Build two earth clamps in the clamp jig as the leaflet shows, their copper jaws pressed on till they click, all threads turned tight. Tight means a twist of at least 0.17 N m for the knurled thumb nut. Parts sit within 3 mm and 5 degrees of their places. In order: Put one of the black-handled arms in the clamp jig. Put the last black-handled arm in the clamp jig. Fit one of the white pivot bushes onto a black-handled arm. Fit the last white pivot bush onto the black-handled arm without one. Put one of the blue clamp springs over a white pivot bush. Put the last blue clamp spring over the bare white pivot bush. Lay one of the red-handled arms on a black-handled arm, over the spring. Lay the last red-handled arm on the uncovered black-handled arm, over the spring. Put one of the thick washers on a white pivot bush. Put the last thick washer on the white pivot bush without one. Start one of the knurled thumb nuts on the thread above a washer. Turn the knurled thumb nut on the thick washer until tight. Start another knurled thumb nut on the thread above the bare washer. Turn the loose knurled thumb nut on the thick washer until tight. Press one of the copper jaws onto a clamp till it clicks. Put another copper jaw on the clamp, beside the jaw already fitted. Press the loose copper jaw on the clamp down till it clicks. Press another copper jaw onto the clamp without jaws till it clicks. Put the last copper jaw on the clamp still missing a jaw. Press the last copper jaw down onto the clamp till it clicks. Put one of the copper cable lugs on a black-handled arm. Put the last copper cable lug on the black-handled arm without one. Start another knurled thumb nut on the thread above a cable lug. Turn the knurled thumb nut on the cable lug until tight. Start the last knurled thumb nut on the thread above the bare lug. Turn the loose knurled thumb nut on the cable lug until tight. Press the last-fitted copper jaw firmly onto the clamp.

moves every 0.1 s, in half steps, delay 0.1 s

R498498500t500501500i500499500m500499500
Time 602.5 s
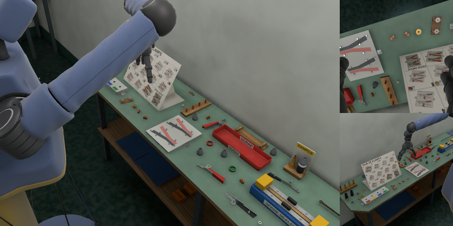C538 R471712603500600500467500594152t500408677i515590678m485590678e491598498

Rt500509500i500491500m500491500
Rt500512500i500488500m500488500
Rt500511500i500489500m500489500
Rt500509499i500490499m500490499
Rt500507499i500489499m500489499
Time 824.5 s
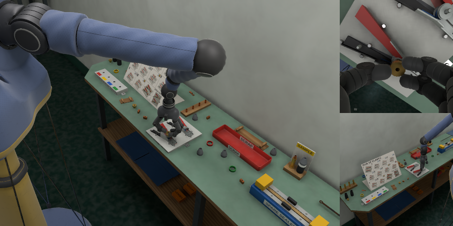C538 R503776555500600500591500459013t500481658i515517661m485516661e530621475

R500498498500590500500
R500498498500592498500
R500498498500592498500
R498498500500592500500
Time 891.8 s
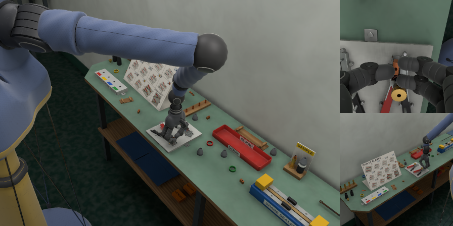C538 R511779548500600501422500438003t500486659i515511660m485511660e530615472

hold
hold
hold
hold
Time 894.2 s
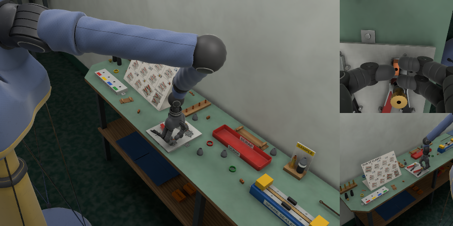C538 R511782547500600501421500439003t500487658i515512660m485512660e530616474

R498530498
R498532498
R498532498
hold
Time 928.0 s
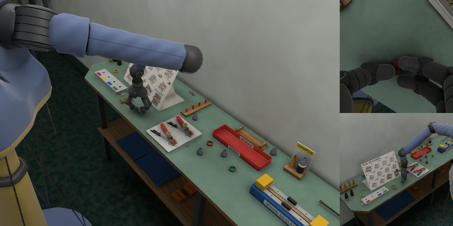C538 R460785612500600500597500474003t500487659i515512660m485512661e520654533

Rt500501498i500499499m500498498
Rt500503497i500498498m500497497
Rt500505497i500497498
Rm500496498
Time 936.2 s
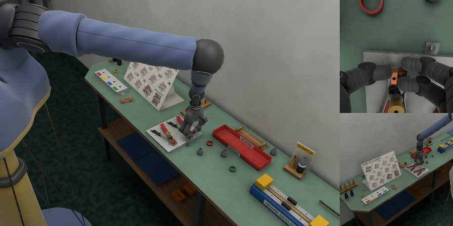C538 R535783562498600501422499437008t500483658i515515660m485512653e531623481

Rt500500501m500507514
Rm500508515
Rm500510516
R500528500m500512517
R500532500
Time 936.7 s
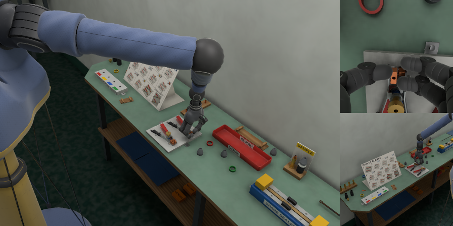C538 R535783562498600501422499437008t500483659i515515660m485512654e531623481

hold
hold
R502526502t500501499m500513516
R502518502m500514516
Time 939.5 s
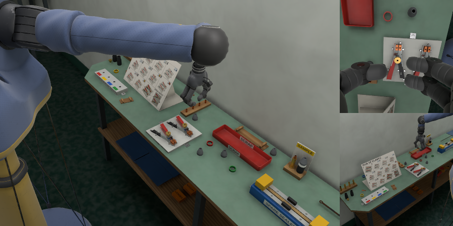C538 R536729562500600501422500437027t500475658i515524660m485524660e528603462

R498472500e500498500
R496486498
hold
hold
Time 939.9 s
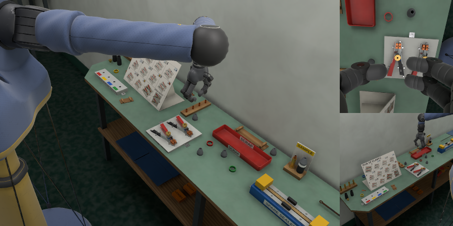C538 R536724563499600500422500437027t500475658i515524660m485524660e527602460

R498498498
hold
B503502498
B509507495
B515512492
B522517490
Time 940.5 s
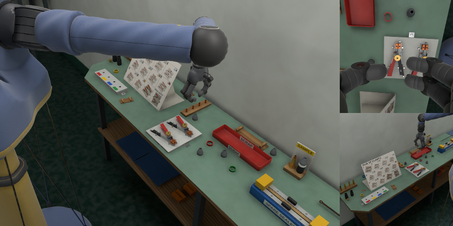C538 R535724563499600500422500438027t500475658i515524660m485524660e526602461

B528521487
B533525484
B538529482
B543533479
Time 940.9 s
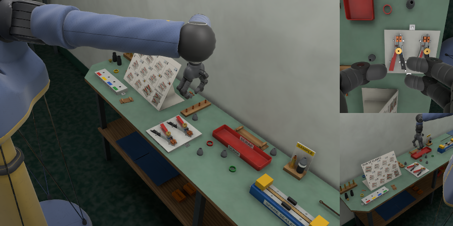C538 R531724569500600500419500441027t500475658i515524660m485524660e519603467

B547536477
B550538476
B552539475
B554541474
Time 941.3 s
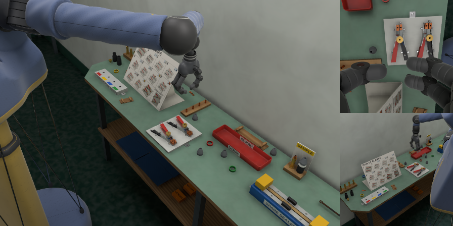C538 R524724580500600500414500448027t500475658i515524660m485524660e502603480

B556542474
B556541473
B554541474
B553540475
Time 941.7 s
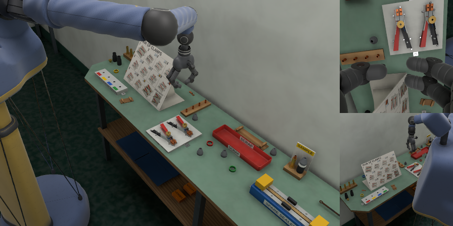C538 R519724591500600500411500455027t500475658i515524660m485524660e492603491

B551538475
B548536476
B545534479
B541531481
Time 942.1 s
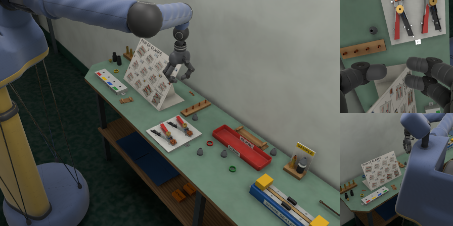C538 R515724602500600500408500461027t500475658i515524660m485524660e479602504

B536527483
B530524485
B524519488
B519514491
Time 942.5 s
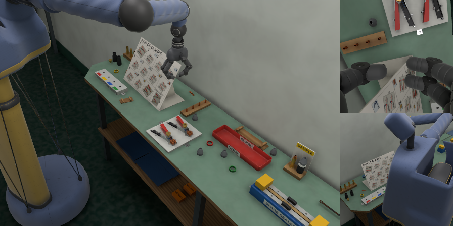C538 R512724610500600500406500467027t500475658i515524660m485524660e470602516

B512509494
B506505497
hold
hold
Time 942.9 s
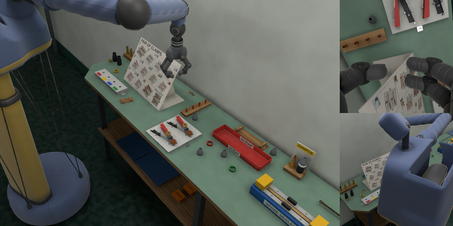C538 R511724612499600500405500468027t500475658i515524660m485524660e468602518

hold
hold
R496496502
hold
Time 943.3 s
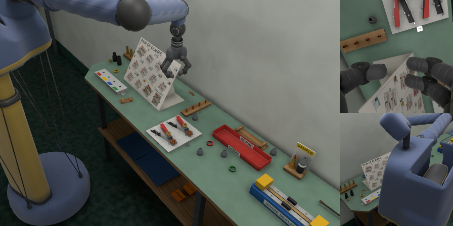C538 R511724612499600500405500468027t500475658i515524660m485524660e468602519

hold
Re502490506
hold
Re502488504
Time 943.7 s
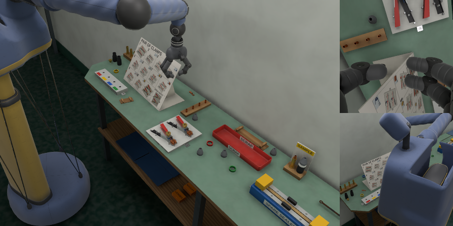C538 R511724611499600500405499468027t500475658i515524660m485524660e469601519

hold
Re502490504
hold
Re502490504
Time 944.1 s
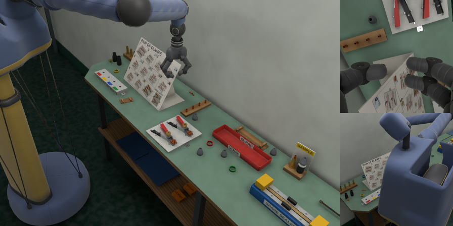C538 R511724611499600500405500468027t500475658i515524660m485524660e469599520

hold
Re504486510
hold
Re502490504
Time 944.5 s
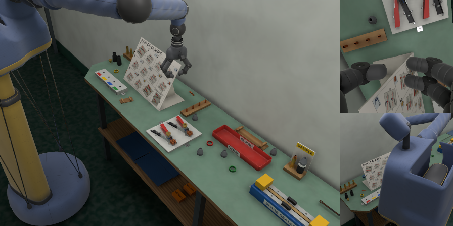C538 R511724611499600500405499468027t500475658i515524660m485524660e469596521

Re502488506
hold
Re502488506
hold
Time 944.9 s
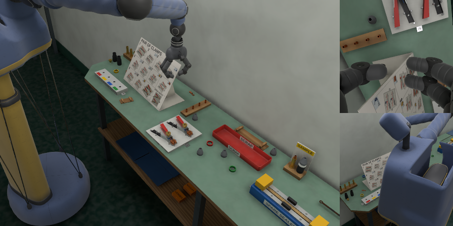C538 R511724612499600500405500468027t500475658i515524660m485524660e469593522

Re504488510
hold
Re504484512
hold
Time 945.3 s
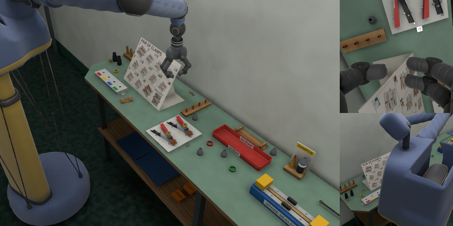C538 R511724612499600500405500468027t500475658i515524660m485524660e470589523

Re502484508
Re502484508
Re504480514
hold
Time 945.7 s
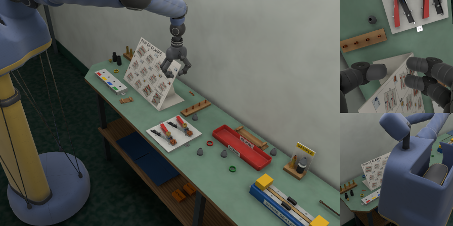C538 R511724612499600500405499468027t500475658i515524660m485524660e470586524

R498496500e504484514
Re505480516
Re505482516
Re502482512
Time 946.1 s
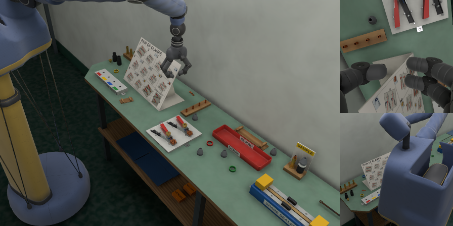C538 R511724612499600500405499468027t500475658i515524660m485524660e471580528

Re502480512
Re505480518
Re505478518
Re505480518
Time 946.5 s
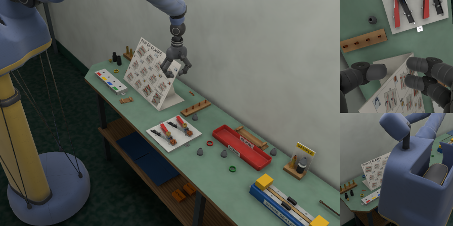C538 R511724611499600500405499468027t500475658i515524660m485524660e471574531

Re505478522
Re503476520
Re503478520
Re505478524
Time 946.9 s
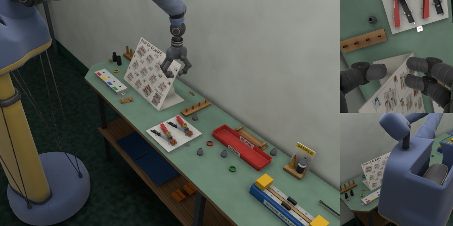C538 R511724611499600500405499468027t500475658i515524660m485524660e472569535

Re505478526
Re505478526
Re505478528
Re505480530
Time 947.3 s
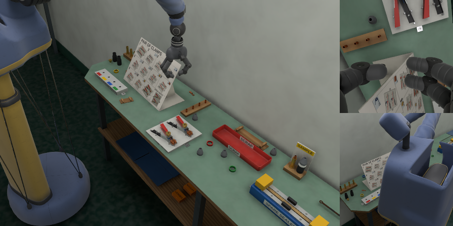C538 R511724612499600500405499468027t500475658i515524660m485524660e472561542

Re503478528
Re503478530
Re505480532
Re505482534
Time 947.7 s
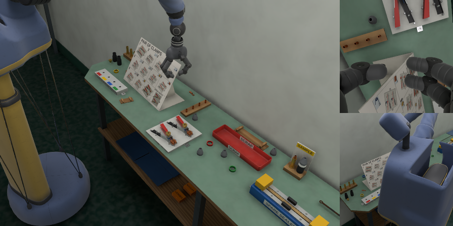C538 R511724611499600500405499468027t500475658i515524660m485524660e472556548

R498496500e505482534
R500492504500504498500e505494524
R504486512502508498500e502502506
R513478522502514498500
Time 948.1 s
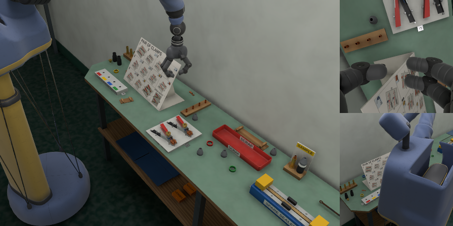C538 R512723613500600500404500471027t500475658i515524660m485524660e472550554

R521466533502522498500
R530454551504534496500
R540444565506542496500
R549436574506548496500e511508516
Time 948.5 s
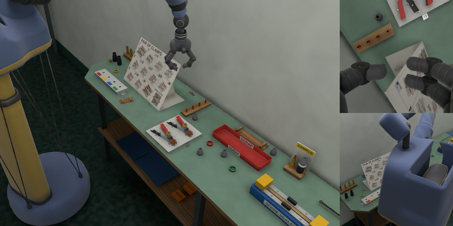C538 R519714624503600503400503495027t500475658i515524660m485524660e472550555

R551430580506552496500
R549430580508552494500
R547436576508550494500
R538454573508546496500
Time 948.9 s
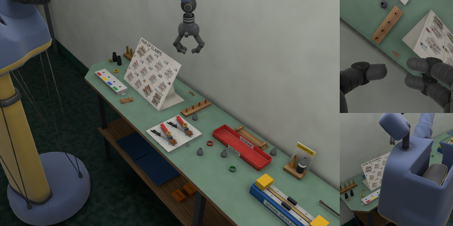C538 R530701639507600505405505529027t500475658i515524660m485524660e474550558

R531474575508542498500
R518504565508538498500
R504532550508534498500
R487560532508528498500
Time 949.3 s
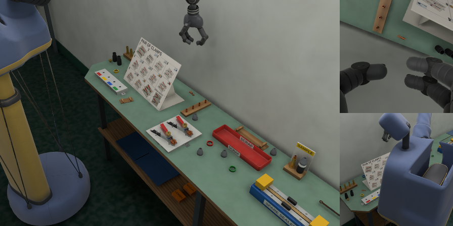C538 R536700656511599508421504561027t500475658i515524660m485524660e479556568

R479576523506524498500e525550523
R475586519506524498500e525552527
R473590521508524498500
R475580519508520498500
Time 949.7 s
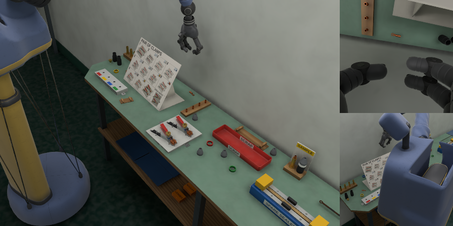C538 R532719661513599509434502575027t500475658i515524660m485524660e484566574

R478564515506516498500
R484544509504512498500
R488524504504508500500
R492508500
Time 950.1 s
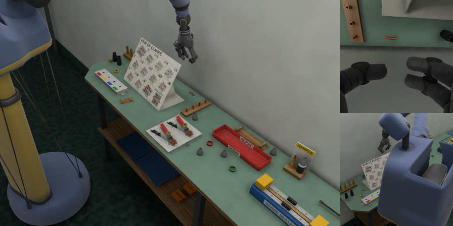C538 R529731664515598510442500582027t500475658i515524660m485524660e487572578

R494500498
hold
hold
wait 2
R496496500
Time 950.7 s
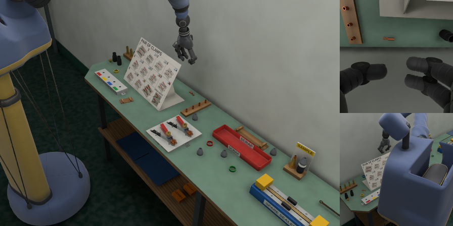C538 R529731664515598511442500582027t500475658i515524660m485524660e487573577

hold
R496496500
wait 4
R498494498
R500494496500500498500
R502494494
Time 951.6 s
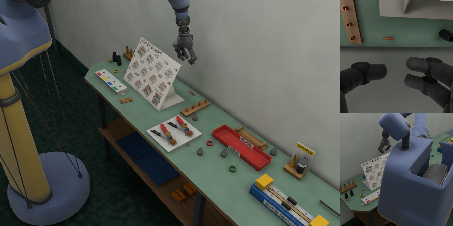C538 R529731664515598511442500582027t500475658i515524660m485524660e487573577

R504492492500502498500
R506490490
R508490488
R510490486500502498500e500498500
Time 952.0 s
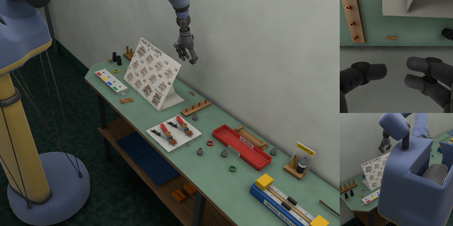C538 R531730662516598511443500582027t500475658i515524660m485524660e486573575

R509488484
R511486484500502498500
R513488480500504498500
R515488477500504496500
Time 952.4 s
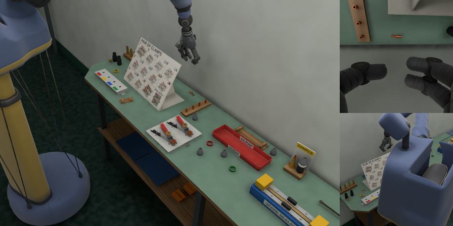C538 R534728658518598511445501583027t500475658i515524660m485524660e485572572

R515486475
R515484475498502496500e498498492
R517486473498504496500e498498492
R517484473500504498500e498504486
